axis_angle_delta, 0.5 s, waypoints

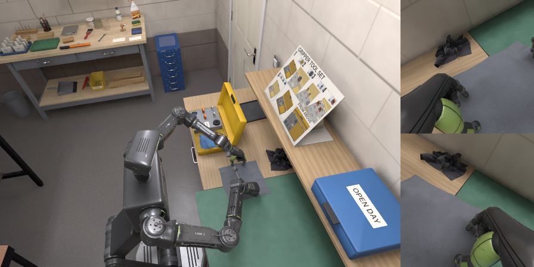R 559 53 31, -4 22 -98, 100 4 -3, 32, tips 15 14 125, 15 79 126, 6 44 74, -10 41 66, -21 39 60. L 549 246 34, -2 -22 -97, -100 -2 3, 33, tips 15 -14 125, 15 -79 125, 6 -44 75, -10 -40 66, -21 -39 59. Base. Camera 207 -699 1397, 8 68 -73, 98 -18 -6

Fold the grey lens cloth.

right position: 0.0 0.0 -1.7; gripper: 3.2; thumb: 0.0 0.0 0.0; index: 0.0 0.0 0.0; middle: 0.0 0.0 0.0; ring: 0.0 0.0 0.0; little: 0.0 0.0 0.0
left position: 0.1 0.1 -1.8; gripper: 3.3; thumb: 0.1 0.0 0.0; index: 0.0 0.0 0.0; middle: 0.0 0.0 0.0; ring: 0.0 0.0 0.0; little: 0.0 0.0 0.0
